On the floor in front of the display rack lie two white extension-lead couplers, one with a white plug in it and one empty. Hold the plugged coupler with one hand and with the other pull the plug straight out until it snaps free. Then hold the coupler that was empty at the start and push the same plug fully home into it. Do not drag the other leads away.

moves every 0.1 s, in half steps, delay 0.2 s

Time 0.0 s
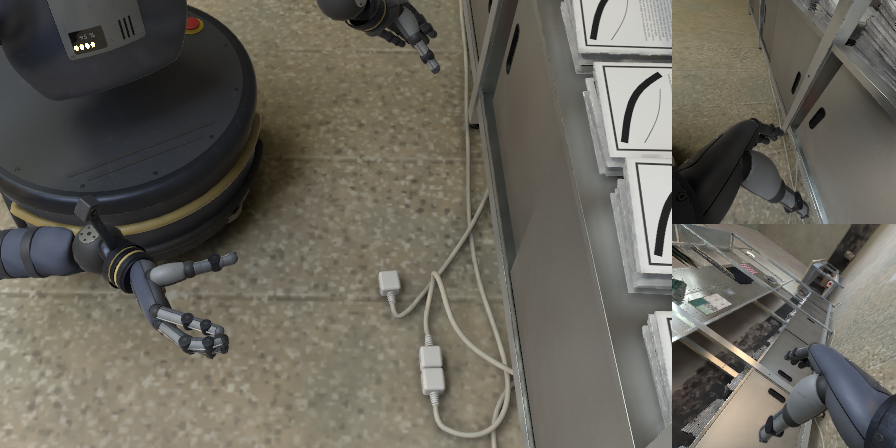C555 R469715369599484497496488401096t515488623i521606624m504606625r487607622l472604602e347742404 L543718486569569477497471404096t515512623i521394624m504394625r487393622l472396602e533655540

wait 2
Ri501500500r500489501l500498501
Ri502500500m501500500r500458494l502476507
Rm502500500r502436467l506446496
Rm502500500r503449447l507439468
Ri501500500r502476456l504462454
Rl502488463
Rl500500483
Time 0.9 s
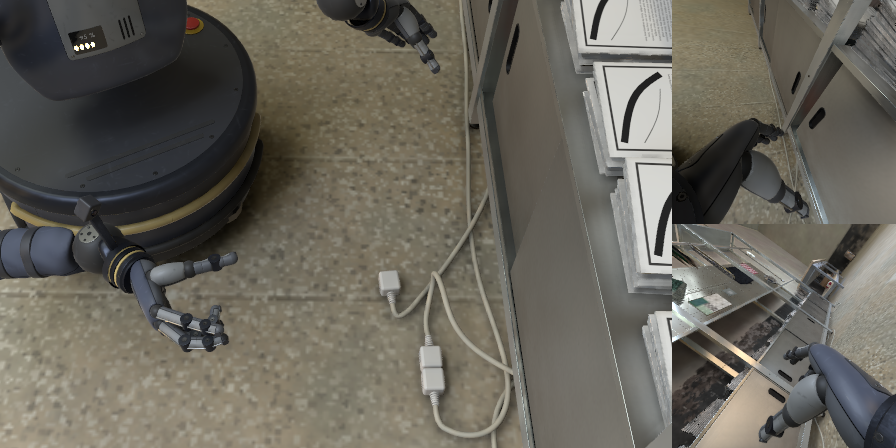C555 R469715369599484498496488401096t515488623i523606624m506606625r489543591l477551598e347742404 L543718486569569477497471404096t515512623i521394624m504394625r487393622l472396602e533655540

Rr500501495l501500494
Rr500500498
Rr500500498 Li501500500r500511501l500502501
Rr500500498 Li502500500m501500500r500542494l502524507
Rr500500498 Lm502500500r502564467l506554496
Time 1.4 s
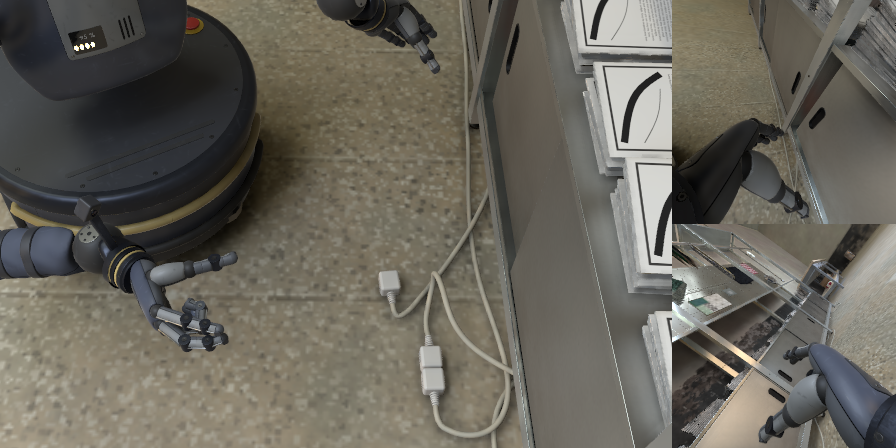C555 R469715369599484498496488401096t515488623i524605624m506606625r490540568l479539560e347742404 L543718486569569477497471404096t515512623i521394624m504394625r487393622l472396602e533655540

Lr503552448l507562468
Li501500500l504538454
Ll502512463
Ll500499484
Rt500501500i500499500m500499500 Lt500499500i500501500m500501500r500499495l501500494
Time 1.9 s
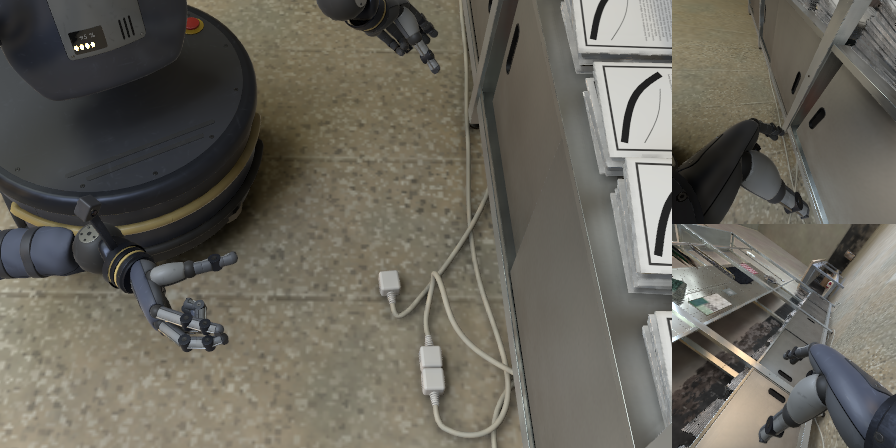C555 R469715369599484498496488401096t515488623i524605624m506606625r490540566l479539559e347742404 L543718486569569477497471404096t515512623i523395624m506394625r490461575l478462577e533655540

R501502502t500509501i500488501m500491500 L503504497497500500500t500491501i500508501m500509500
R503506503503500500500t500512501i500485501m500488500 L509514489492502499500t500489501i500508501m500512500e500500503
R504512505508498501500t500514501i500487500m500488500 L520528480483506501500t500492501i500507501e495500507
R506518508514498501500t500511500i500489500m500488500 L528540471474508501500t500496500i500505500e495500512
R509526511517498501500t500511500i500495500m500488500 L537554460466512500500t500492501i500505500m500503500r500500499e498520523
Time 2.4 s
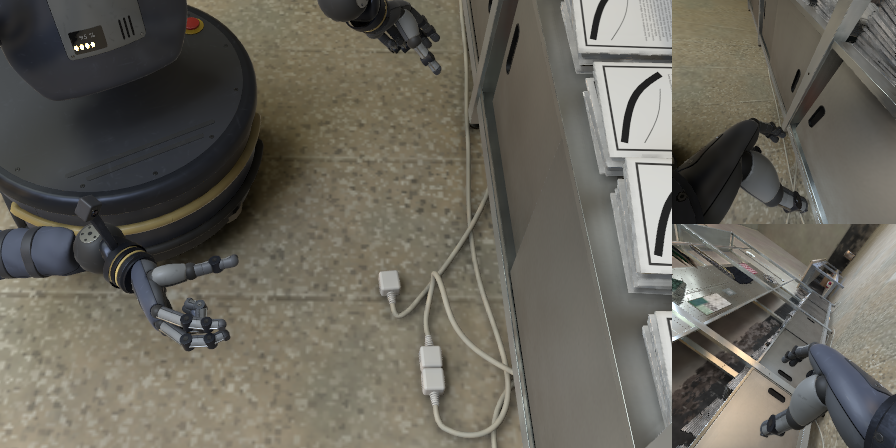C555 R469715369599484497496489401086t515495624i524595626m506599625r490540566l479539559e347742404 L544719485569568475496469405088t515505624i524402625m506402625r490460567l479461560e533655540

R513532512521498500500t500506500i500494500m500495500 L544566450459516501500t500499500i500502500m500501500e502544530
R515536514524498500500t500505500m500495500 L545572438453524501500
R516540515527496501500t500505500m500498500 L544572431452528499500
R516542515528496502500t501513499i500494500m500494499r500501498l500501498 L537570429452534496500t500501500
R517542517528496502500t500504500i500498500m500498500r500501500l500501500 L530566427454538495500
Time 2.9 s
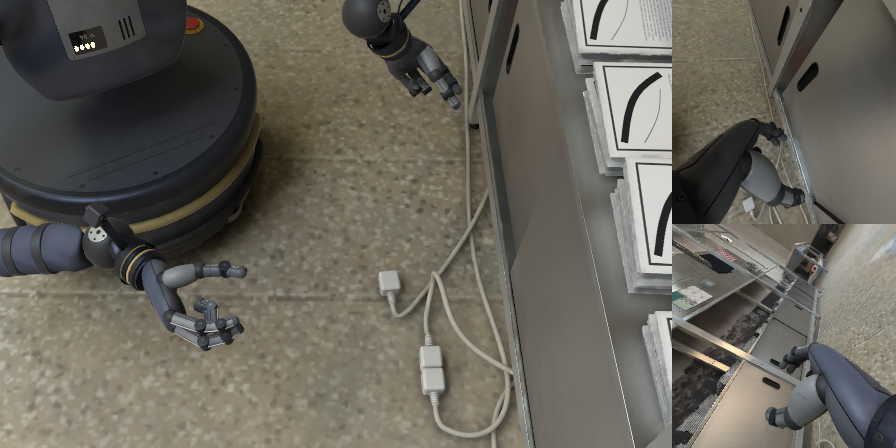C555 R472722372599485497498506400060t515509624i524583625m506585625r490540566l479539559e349744405 L554734472563556446485440421078t515499625i524407626m506407625r490460566l479461559e533663546

R516542515527496501500t500497500i500501500l500500501 L518558429458544494500
R516544515528496502500m500502500r500500501 L510552431461546491500
R516544515528496502500 L499546435464550491500
R517542517528496502500 L494544437468552490500
R516542515528496502500 L488542442474554488500
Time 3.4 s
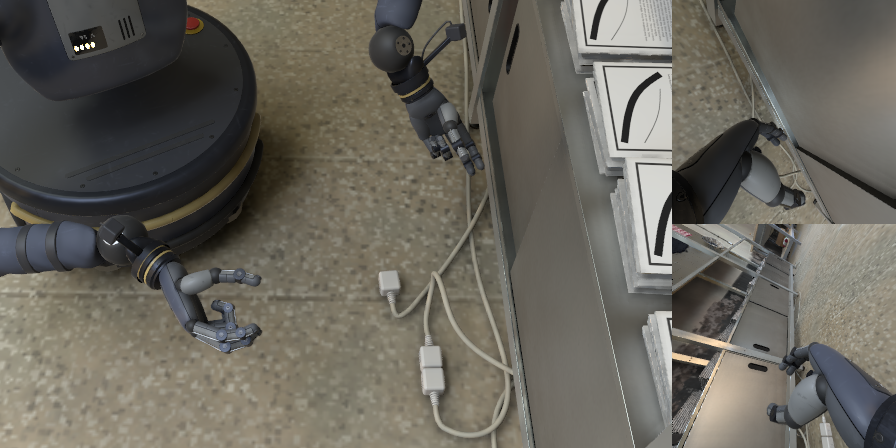C555 R477734376599487497501532405054t515513624i524582625m506582625r490541566l479539560e352746407 L560749451539523411460417461079t515500625i524406626m506407625r490460566l479461559e534676549

R516542515528496502500 L482542445480556488500
R517542517527496501500e511490488 L478542443487558488500
R520542520527496501500e512456450 L475542440493558485500
R517538517525496502500e519424421 L476536439500554484500
R513534512524496503500e525408415 L482526439504548483500
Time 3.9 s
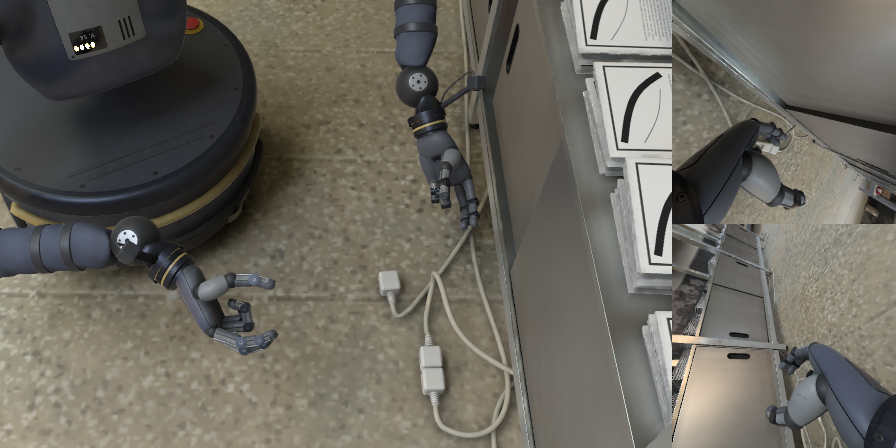C555 R481746381599489497504556417056t515511624i524582625m506583625r490540566l479539560e355746407 L555759435490501400444417505079t515500625i524406626m506407625r490460566l479461559e533697549

R509532511523498502500e534402423 L485518436507542484500
R509532511523498502500e548398433 L488520434511538482500
R512534511523496502500e557400446 L491516428517536480500
R513536512523496502500e565408463 L496514425523534475500
R513540512525496502500e569418476 L502514416531530468500e517496396
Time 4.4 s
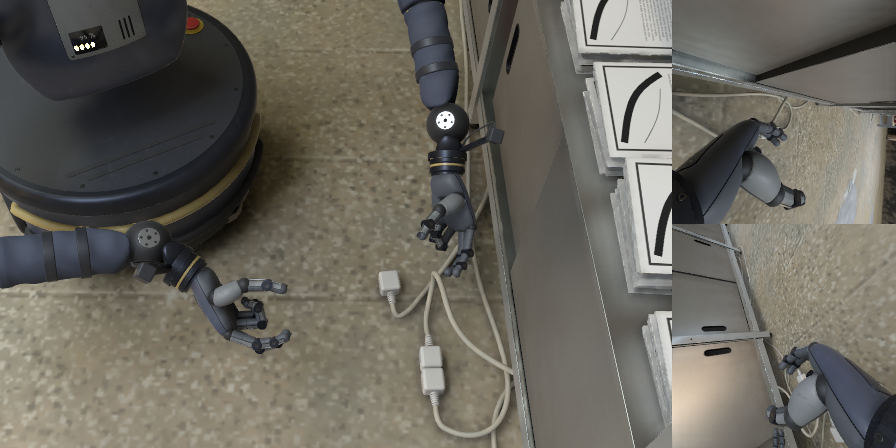C555 R485755385599490498506572431056t515511624i524582625m506583625r490540566l479539560e363724387 L548767418450509414439425528079t515500625i524406626m506407625r490460566l479461559e535710535

R515542514528496502500e559442489 L507518415537526463500
R515544514529496504500e544472499 L509520424541520462500
R514544517529496504500e528496505 L511522436544514460500
R516544518529496504500e521512509 L508528448545508457500
R517544520528496502500e515522511 L503534461545504457500
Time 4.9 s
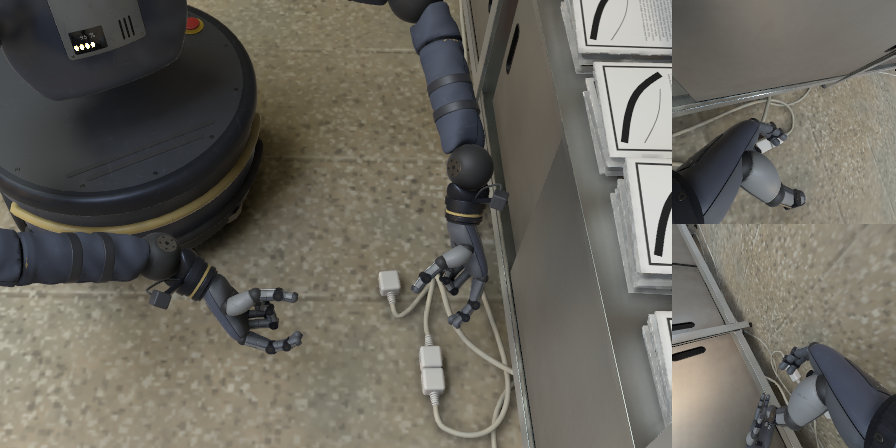C555 R489766388600491499507586450056t515511624i524582625m506583625r490540566l479539560e378707382 L547774398437547438427436525079t515500625i524406626m506407625r490460566l479461559e538709508

R517544517528496502500 L499538472543500458500
R516542515528496502500 L496536477540498455500
R516542515528496502500e512524514 L492532481539496453500
R514542517527496501500e517522514 L487526482535496452500
R515538514525496502500e516522515 L483520483532496449500
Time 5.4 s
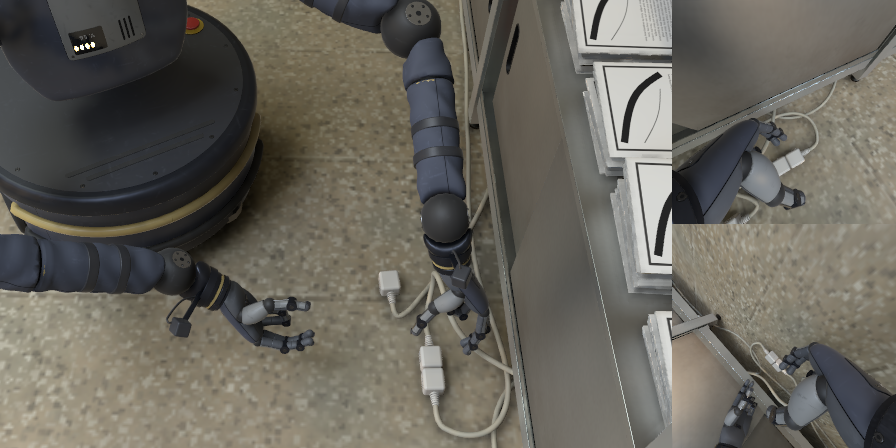C555 R494777392600493500507597475056t515511624i524582625m506583625r490540566l479539560e382712385 L549784389463587468407463507079t515500625i524406626m506407625r490460566l479461559e533705482

R512536514523498502500e513524515 L482512482527496448500
R511528509518498500500e509522513 L480500480519496455500
R509524511516498500500 L483498483514498464500
R507514505511498501500 L487496488508498475500
R503508503 L492498494505500485500
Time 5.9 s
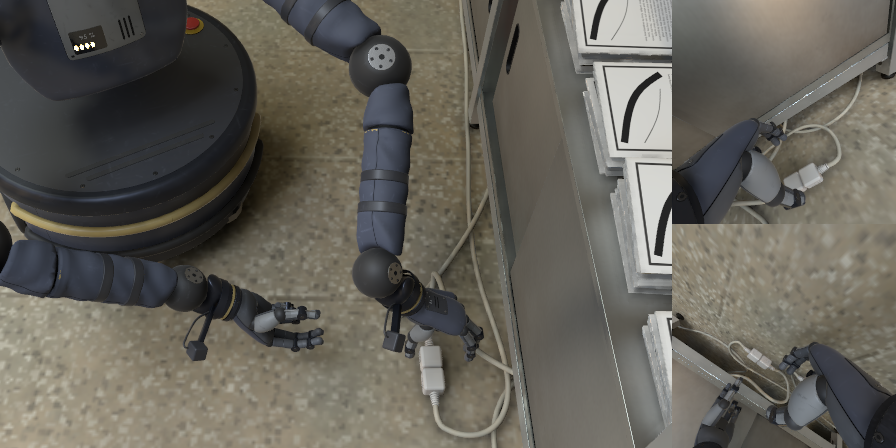C555 R497788396600493502507600497056t515511624i524582625m506583625r490540566l479539560e385719389 L548788385507599492400507498079t515500625i524406626m506407625r490460566l479461559e520707462

hold
R500500500500500500500
R500500500 L498502501500500500500
hold
L499500498
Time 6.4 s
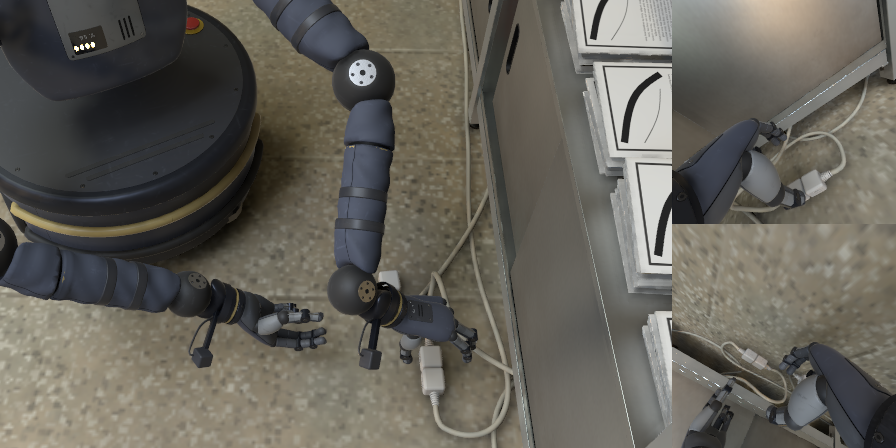C555 R498790397600494502506600502056t515511624i524582625m506583625r490540566l479539560e385721390 L547787384520598496402520498079t515500625i524406626m506407625r490460566l479461559e515708457

hold
hold
R500502500 L500502500
R500514500e503512500 L500514500e500514500
R500532500e503528500 L500532500e500532500
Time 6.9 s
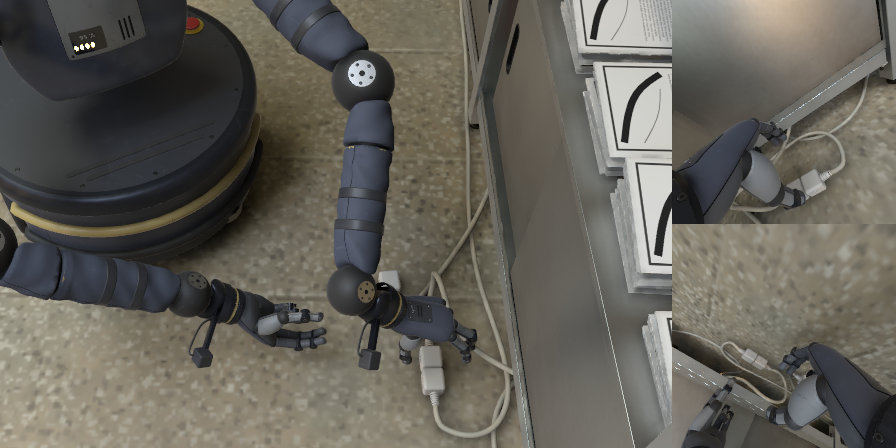C555 R498790397600494502506600502056t515511624i524582625m506583625r490540566l479539560e385721390 L547787384520598496402520498079t515500625i524406626m506407625r490460566l479461559e515708457

R500544500e501542502 L498546501e500544500
R500544500e498546501 L500544500e500544500
R500538500e500538497 L500538500e503540500
R500524500e502524496 L500524500e504528502
hold
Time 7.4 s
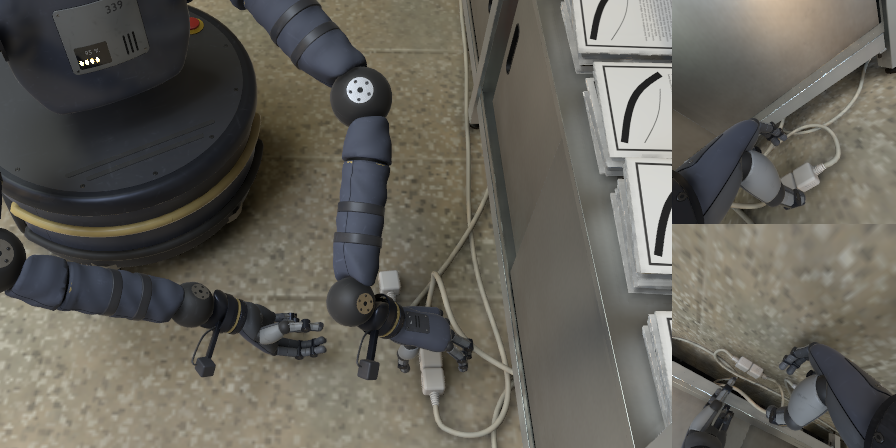C555 R498800397600494502506600503056t515511624i524582625m506583625r490540566l479539560e386730391 L547797384520598496402520498079t515500625i524406626m506407625r490460566l479461559e515716457

R500500500
hold
hold
hold
L501508502t500496500i500504500m500505500
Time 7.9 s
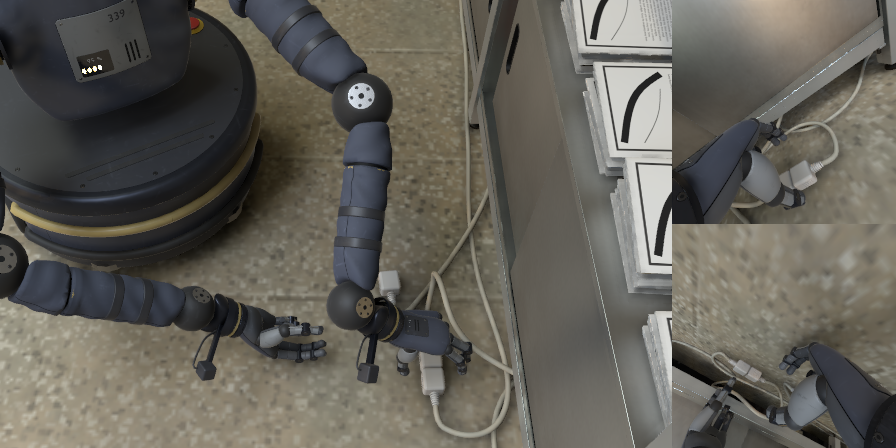C555 R498801397600494502506600502056t515511624i524582625m506583625r490540566l479539560e386733390 L547799384520598496402520498079t515500625i524406626m506407625r490460566l479461559e515720457

L503516503
L505528503500498500500t500496500i500504500m500505500
L507536502t500496500i500504500m501505500
L508546503t500496500i500504500m501505500
L507550505t500496500i500504500m500505500
L505544503499498498500t500496500i500504500m500505500
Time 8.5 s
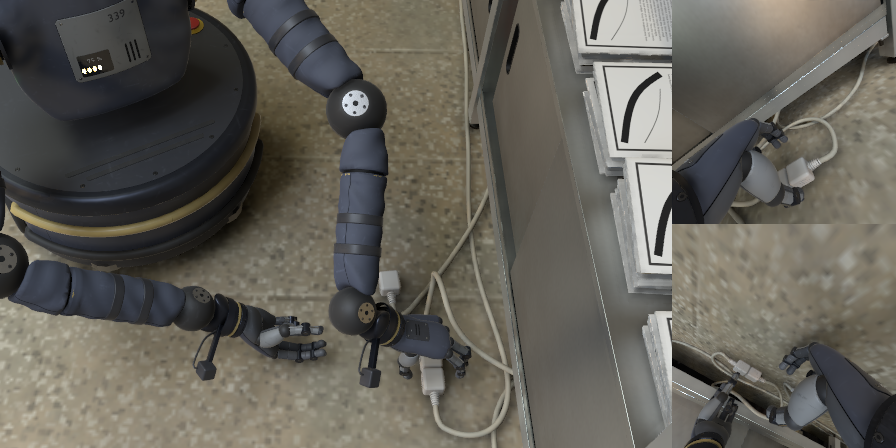C555 R498801397600494502506600502056t515511624i524582625m506583625r490540566l479539560e386733390 L548805384520598496402520497069t515496625i523411626m506413625r490460566l479461559e512723456

L504534499t500496500i500504500m500505500
L503524500t500496500i500504500m500505500
L503518500t500496500i500505500m500505500
Lt500496500i500505500m500505500
L500506500t501496500i500505500m500505500
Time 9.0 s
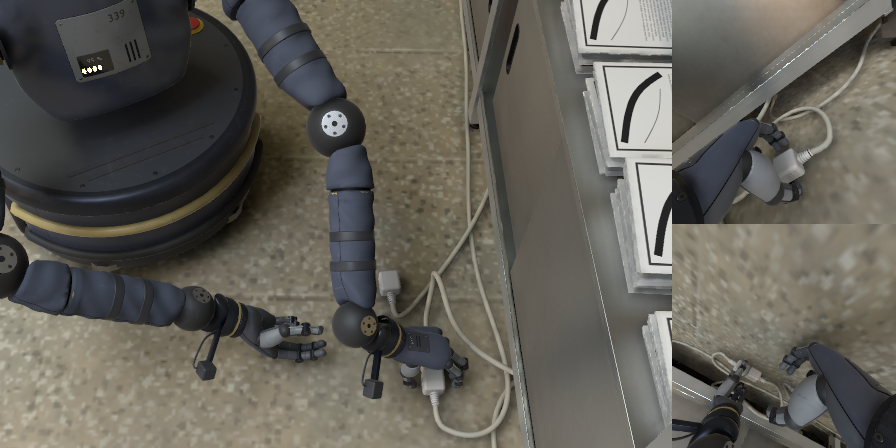C555 R498801397600494502506600502056t515511624i524582625m506583625r490540566l479539560e386733390 L549815385521598496402521496056t515490625i523418626m506421625r490460566l479461559e505731454

Lt501495500i500505500m500505500
Li500505500m500505500
Lt502495500i500506500m500505500
Lt502494500i500506500m500505500
Li500506500m500500499
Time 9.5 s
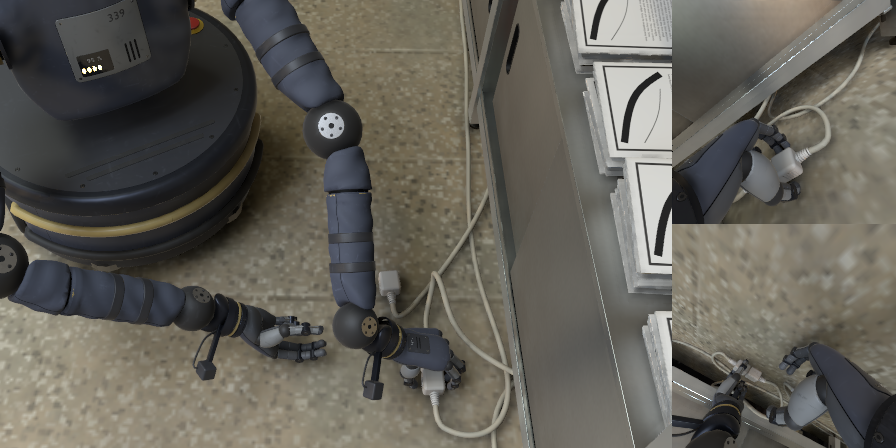C555 R498801397600493502507600502056t515511624i524582625m506583625r490540566l479539560e386733390 L549816384520598496402520497047t513488624i523425626m506428625r490460566l479461559e504731454

Lt501494500i500506500m500499500
Lt501494500i500501500
Lt501494500
L500504503t501494500
L497502503t501494500
